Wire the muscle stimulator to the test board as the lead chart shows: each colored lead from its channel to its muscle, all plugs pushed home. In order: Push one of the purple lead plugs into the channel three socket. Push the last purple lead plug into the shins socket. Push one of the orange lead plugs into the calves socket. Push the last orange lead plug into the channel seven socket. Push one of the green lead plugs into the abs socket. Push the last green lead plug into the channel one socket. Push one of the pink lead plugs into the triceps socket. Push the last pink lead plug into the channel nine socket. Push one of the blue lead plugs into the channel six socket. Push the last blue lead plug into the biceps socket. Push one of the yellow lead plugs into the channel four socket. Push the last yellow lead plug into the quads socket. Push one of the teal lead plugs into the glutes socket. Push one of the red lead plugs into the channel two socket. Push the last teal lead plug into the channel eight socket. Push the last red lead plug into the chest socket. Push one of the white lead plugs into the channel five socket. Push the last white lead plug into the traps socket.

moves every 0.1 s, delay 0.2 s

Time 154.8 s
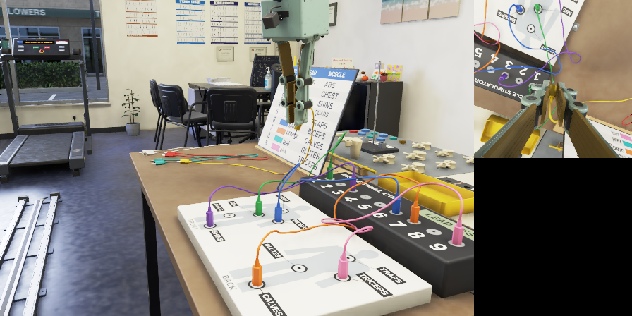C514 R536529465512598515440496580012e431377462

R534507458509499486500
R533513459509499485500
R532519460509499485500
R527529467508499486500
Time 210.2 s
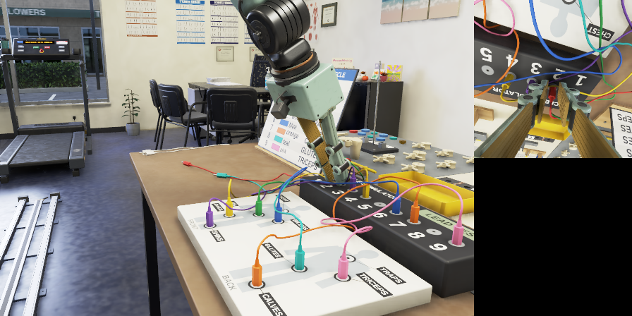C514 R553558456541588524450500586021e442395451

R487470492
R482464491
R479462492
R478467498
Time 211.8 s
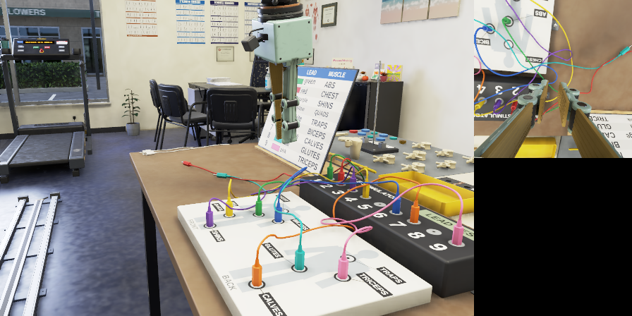C514 R525539472503599517471485594021e434380467

R484511524499507520500
R484511525499507519500
R484511524499507519500
R484511524499508520500
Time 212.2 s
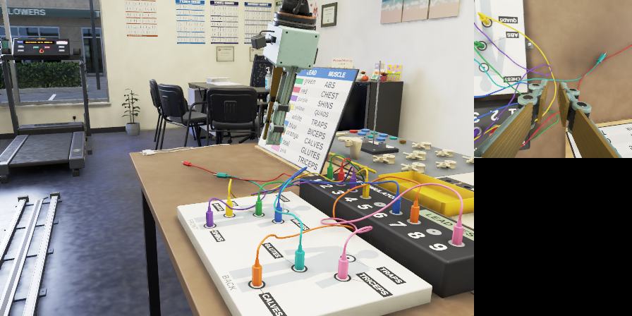C514 R519542482479597515485481597021e443392473

R484512524499508520500
R484512524500508520500
R484512524500508520500
R484513524500508520503
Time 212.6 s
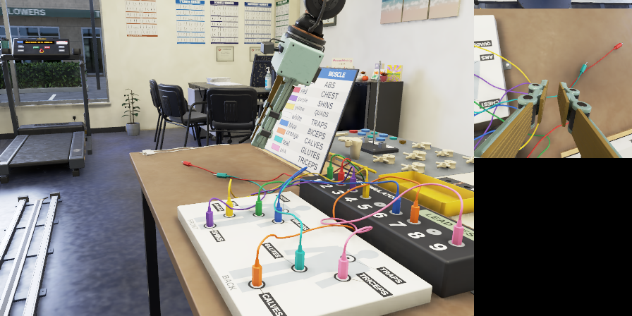C514 R512546492457589517501482598021e452408478

R483513524500507520500
R483513523499507520500
R483515522499508521500
R482516523500508521500
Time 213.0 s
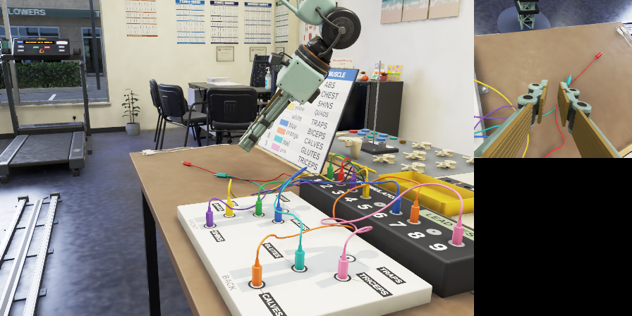C514 R506551501438575521515486598024e459427482

R482517522500508520500
R483517522500508520500
R484518520500508518500
R486520518500507516500
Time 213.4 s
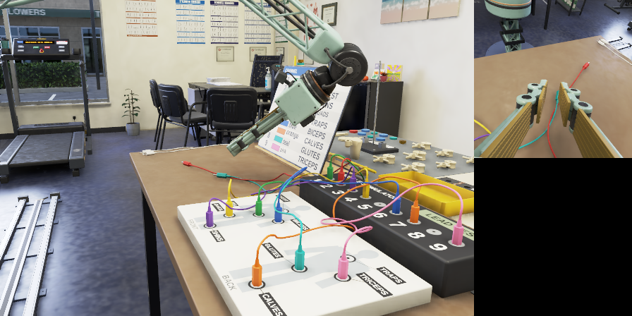C514 R500556509424560526527492596024e464443484

R488518513501505510500
R493515508501502505500
R496507503
R499504502
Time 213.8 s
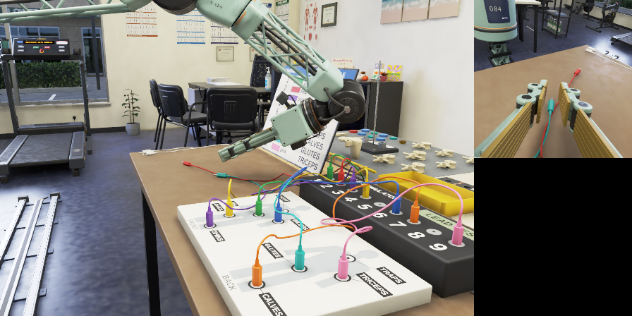C514 R494563517416544532536500593024e466461485

hold
hold
R500506499500500500497
R500512499
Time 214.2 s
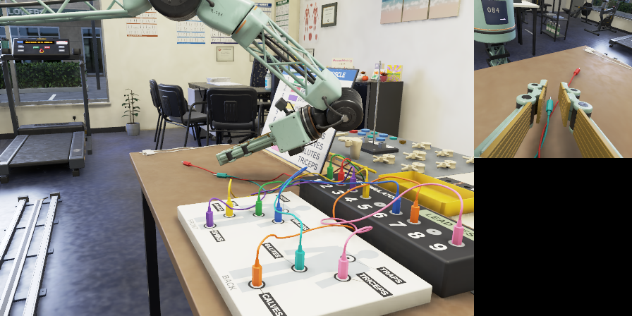C514 R493565518416543533536500593024e467463486

R500518500
R500519500
R500517500
R500512500
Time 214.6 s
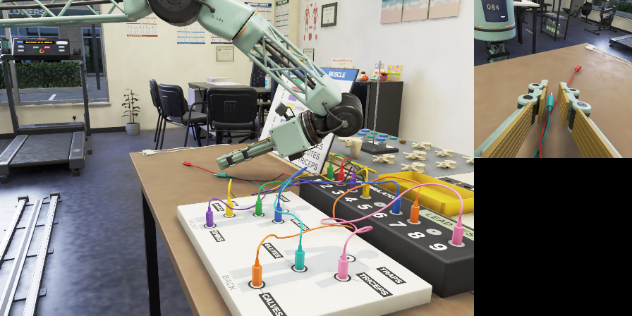C514 R493570518416543533536500593021e467469486

R500505500
hold
hold
R500500500500500500479
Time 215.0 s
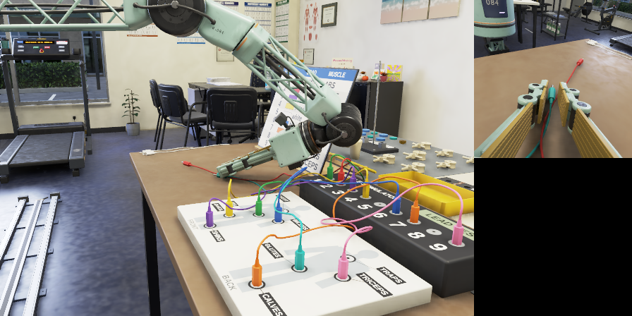C514 R493575518416542533536500593021e467472485

hold
hold
hold
hold
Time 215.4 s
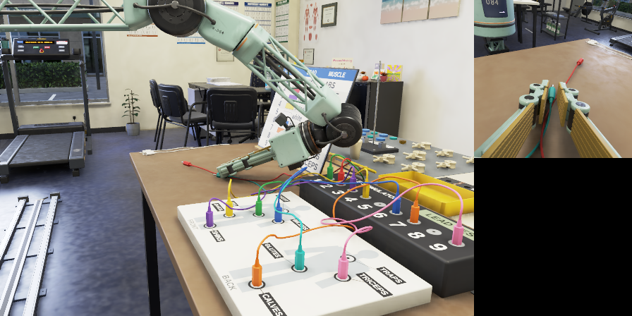C514 R493575517415542533536500593013e467472485

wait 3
R501492498
R502482497
R504468495500499498500
R506460494500498496500
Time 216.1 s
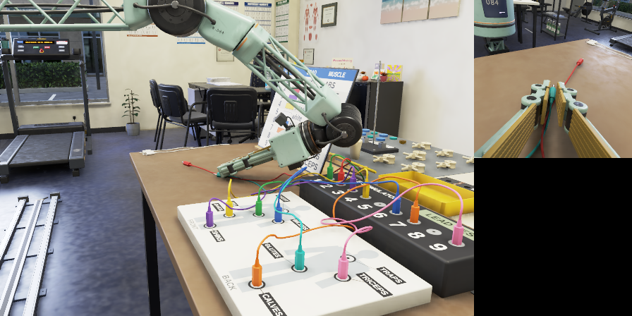C514 R494573517415542533536500593012e467470485

R507454491500496492500
R508453489501494488500
R510454486501492484500
R512456482500491481500
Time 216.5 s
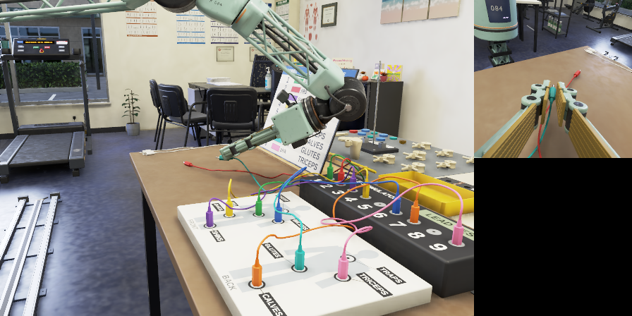C514 R496556514418548531533496594012e465449484

R516460478500491481500
R518465474500491480500
R521473470501491481500
R521479468501491481500
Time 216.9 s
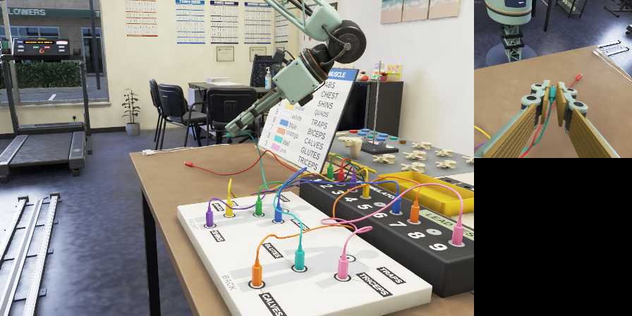C514 R501539506430567524521487597012e457421483

R522485466500492481500
R522489465500492480500
R523493465500492480500
R523496464500492480500
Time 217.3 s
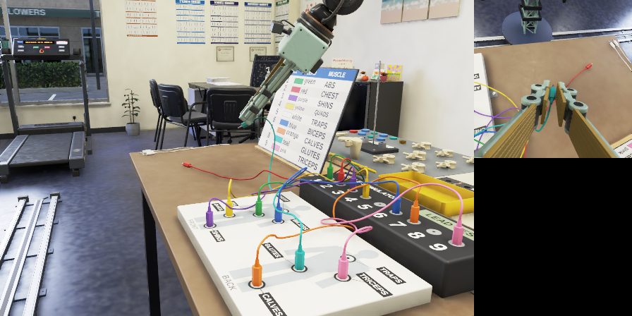C514 R509532495444581519507482598012e452408478

R522497464500492479500
R521497464500492479500
R521496463500492479500
R522498463500492479500
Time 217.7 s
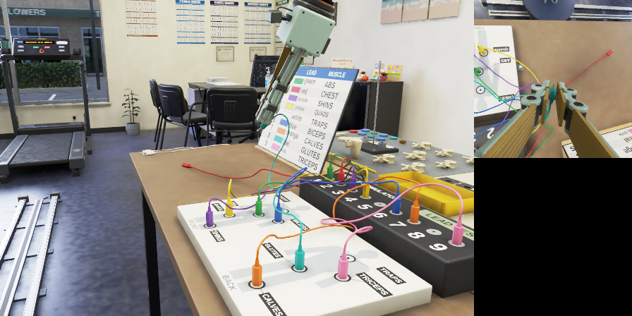C514 R518530480465592516491480598012e444394472

R521498463501493479500
R521499463501493479500
R521500462501493480500
R521501463501492480500
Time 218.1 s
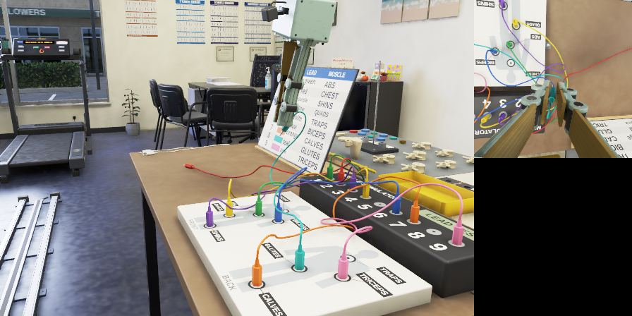C514 R528529463493599515472484595012e434381461

R521501462501492480500
R521501462501493480500
R521502462501494481500
R522503461501494482500
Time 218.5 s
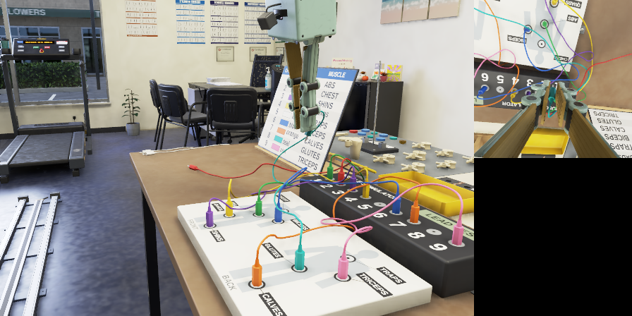C514 R536529448517597518458491590012e428376451

R524502460501496487500
R527502461501498492500
R531502460
R534501457
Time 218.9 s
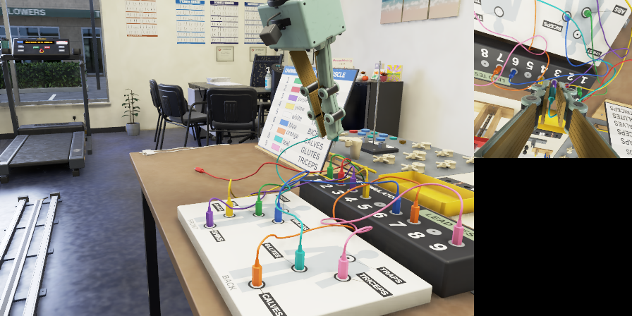C514 R544529434534592521450499587012e427378442

R536502456
R536505456
R535510457
R535516457
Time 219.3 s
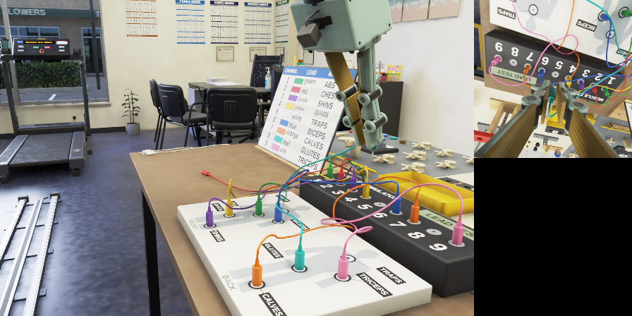C514 R559530414534591522449498586012e436395429

R530526464
R523534473
R514537485
R506534493
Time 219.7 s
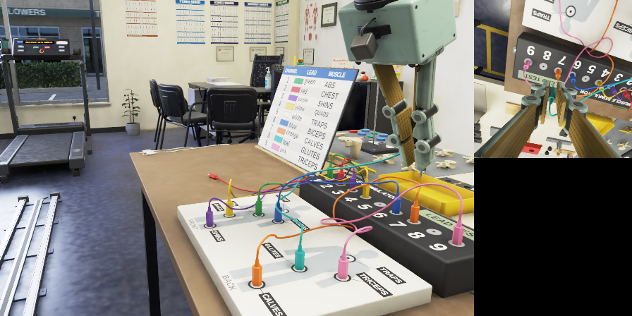C514 R572537398534591522449498586012e444416420

R501525499
R500517501
R500510502
R500504501
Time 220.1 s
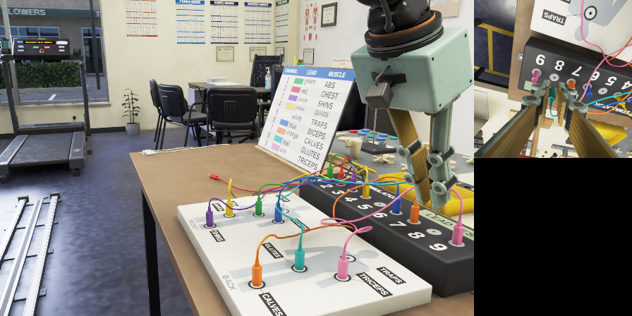C514 R574549395537590522450500586012e445422418

hold
hold
R500503500
R500506500
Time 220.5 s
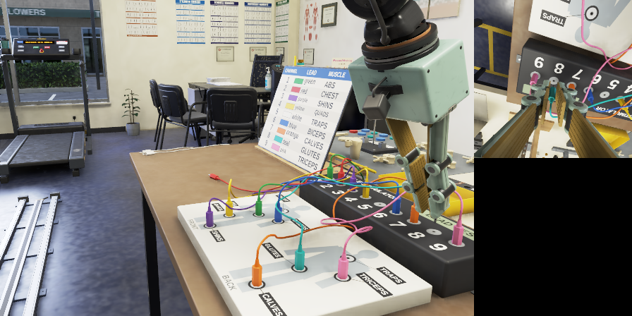C514 R574551395537591521450500587012e446423418

R500508501
R500507500
R500506500
R501505500
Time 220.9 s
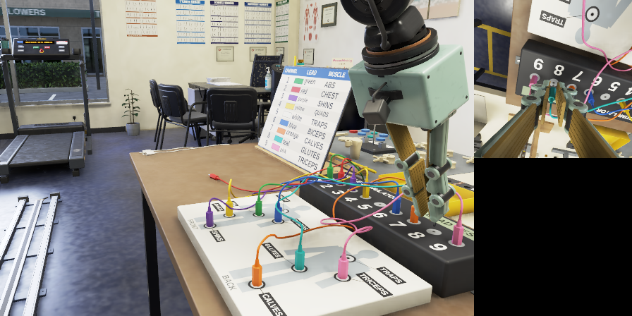C514 R574553395536591521450500586012e446424418

R501505500
R500504500
hold
hold
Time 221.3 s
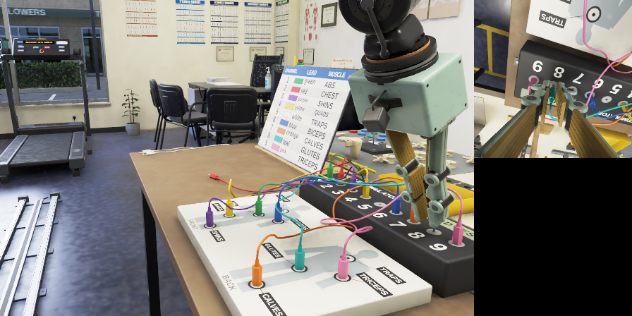C514 R575555395536591521450500586012e447426418

R500502500
hold
hold
R500504500
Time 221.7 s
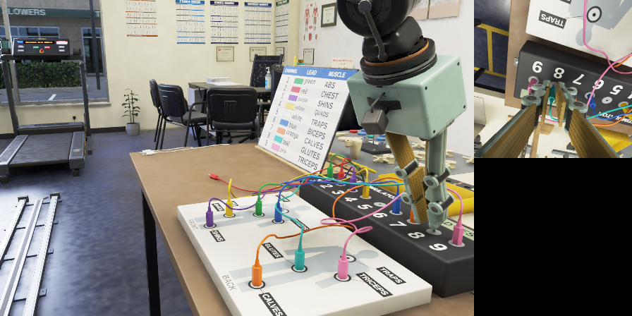C514 R575556395537590521450500586012e447426418

R499507500
R499511500
R499512499
R499512499
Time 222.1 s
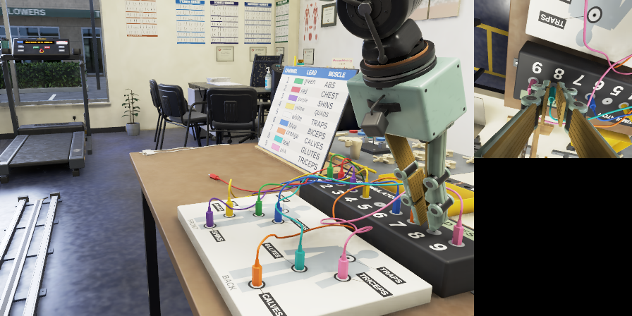C514 R574557395537590522450500587012e447426418

R499512500
R499512500
hold
hold
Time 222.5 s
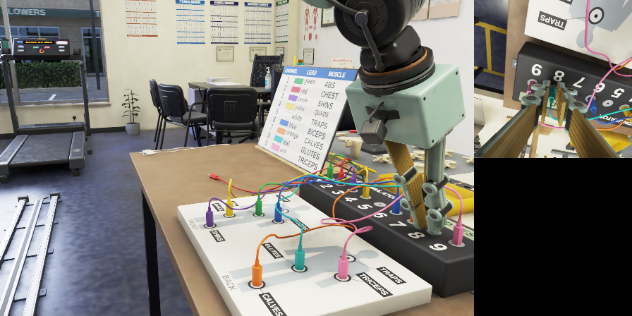C514 R574558395538590523449499586013e447427417

R500504500
R500501500500500501510
R500500500499500501508
hold
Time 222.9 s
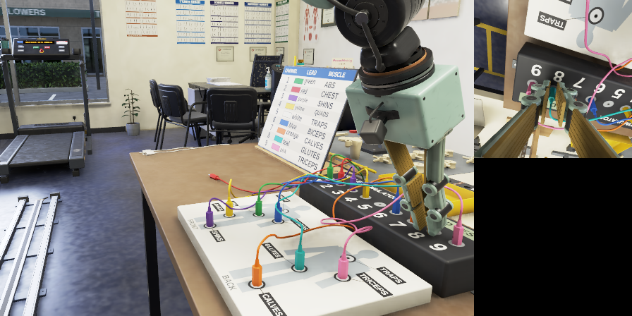C514 R574558395537590522450500586012e447427417

hold
hold
R500500500
R499499500
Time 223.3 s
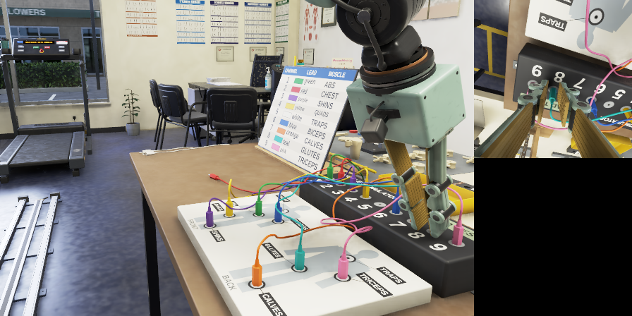C514 R574558395537591521450500586021e447427418

R497493498
R494484496
R488471493
R483461492
R477456497
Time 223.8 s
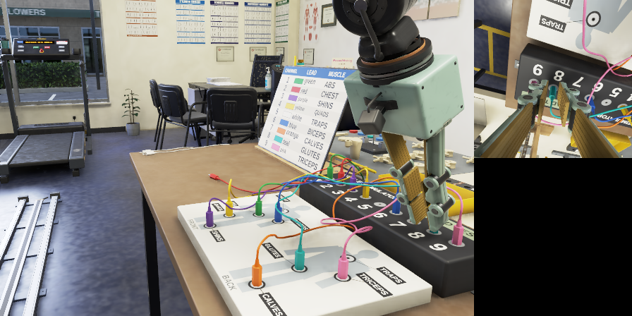C514 R572552393537590521450501587021e444421417

R473460506501500502500
R470473520501502505500
R470485530502505509500
R472496538503507513500
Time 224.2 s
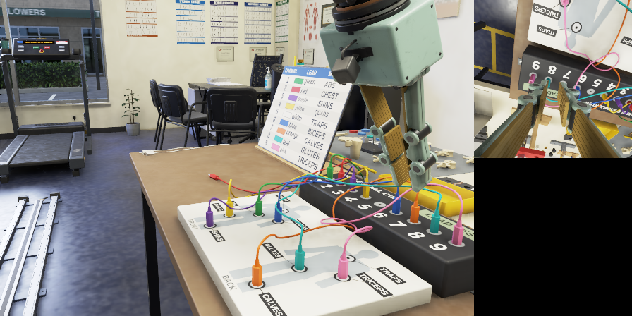C514 R561537395537590521451500587021e436402420

R473500541503509517500
R474504542503510518500
R475506542504510519500
R475507541504510519500
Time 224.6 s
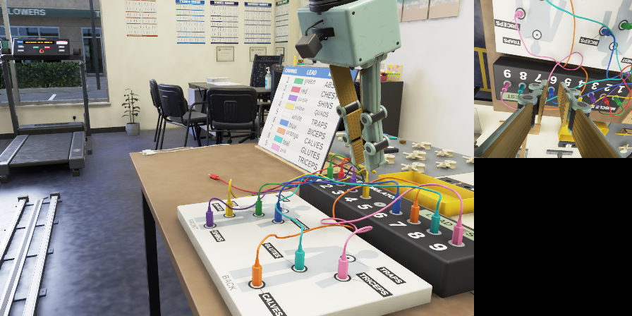C514 R550536411523595520464489593021e435394430

R476508542504510519500
R476508542504511518500
R476509541504511518500
R476509541504510518500
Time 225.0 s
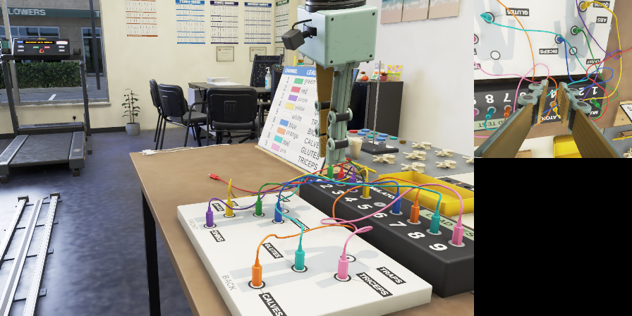C514 R540538428504597523483478596021e439396438

R476508541504510518500
R476509541504511518500
R475509541505511518500
R476510541505511518500
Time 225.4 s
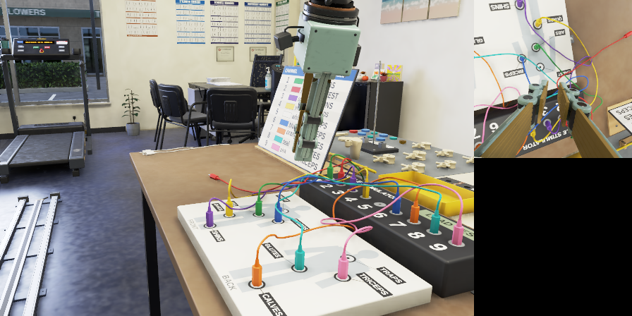C514 R530541445486595528505472596021e443400445

R475509541505511518500
R475509541505510517500
R475510540505510517500
R475509540505511518500
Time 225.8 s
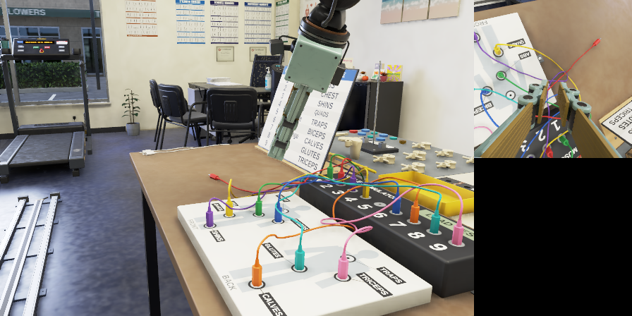C514 R520545462470588536526471592021e448406450

R475510541505511518503
R474510541505511518503
R474510540505512517500
R474511540505512517500
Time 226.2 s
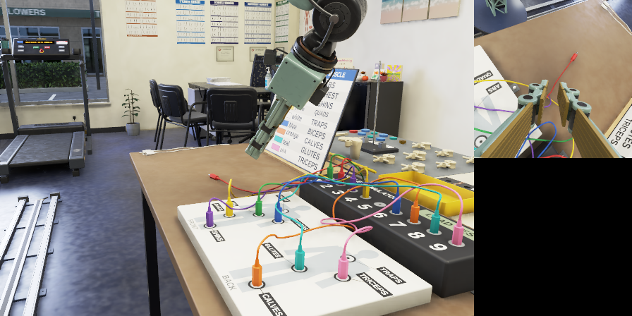C514 R509548478457578546546475585023e452412455

R474511540505511517500
R475511539505511517500
R474514539505511517500
R475516537505512517500
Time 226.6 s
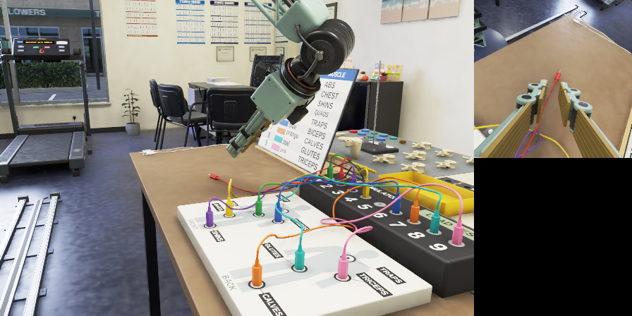C514 R499553494449565557564484575024e455419458

R476518535505512517500
R481520528504510515500
R486521521503508511500
R491518513502505507500
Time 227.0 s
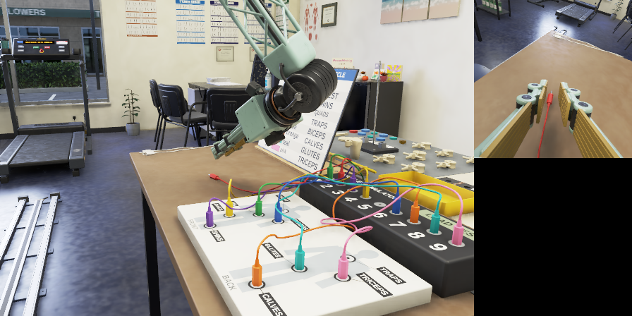C514 R489560508446550568577496564024e458428460

R495513507
R498508503
hold
hold
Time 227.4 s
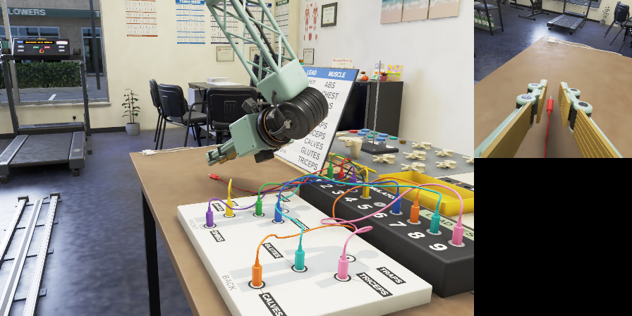C514 R487565512446545571579500561024e460434461

hold
R500506500500500500497
R500512500
R500519500
R500521500
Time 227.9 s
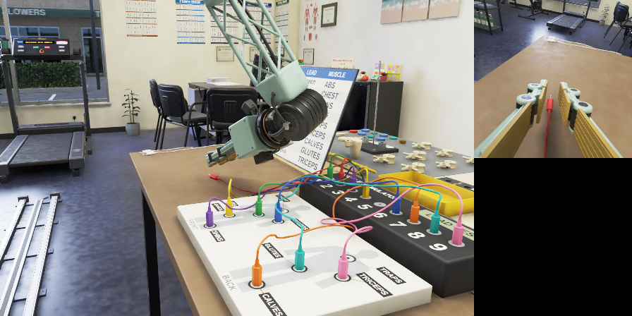C514 R487567512446546571579500561024e461436461

R500519500
R500512500500500499500
hold
R500502500
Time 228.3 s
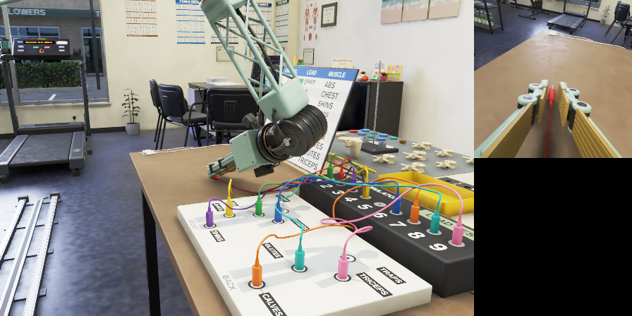C514 R487574512445545571579500561021e462442460

hold
hold
R500500500500500500479
hold
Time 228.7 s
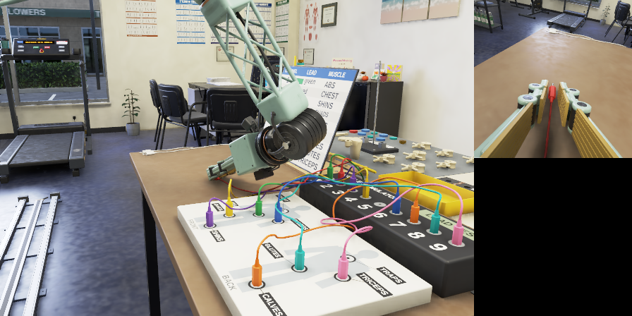C514 R487575512446546571579500561021e462442460

hold
hold
hold
hold
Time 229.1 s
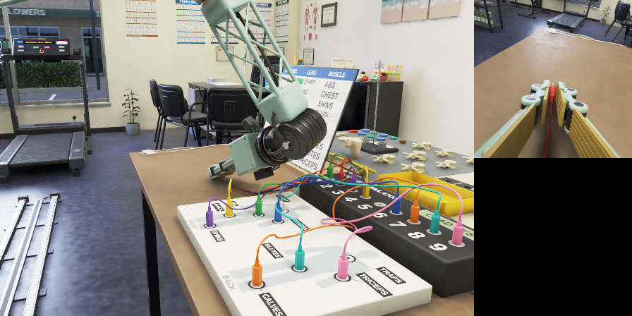C514 R487575512446546571579500561012e462442460

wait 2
R501493498
R502484496
R503472493499500499500
R505464491497499498500
R507459488493499496500
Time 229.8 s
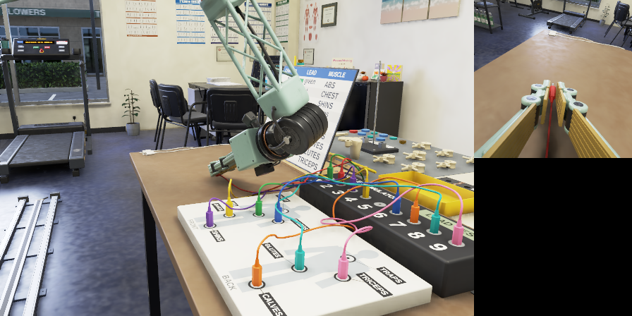C514 R487569511447546571580499560012e461437459

R508459485489500493500
R508461482485500490500
R510464479483500489500
R512469476482500489500
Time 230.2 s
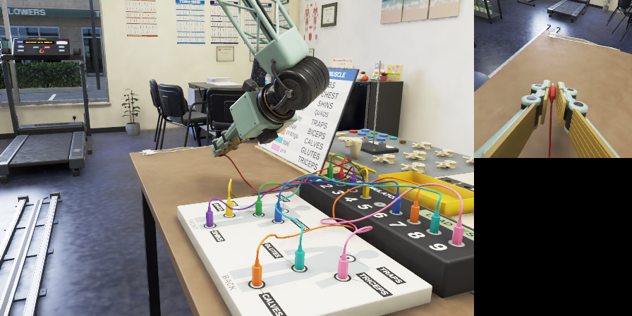C514 R490553505452560565580500559012e453414460

R514474473482500489500
R515480472482500488500
R515484472481500488500
R515489471481500488500
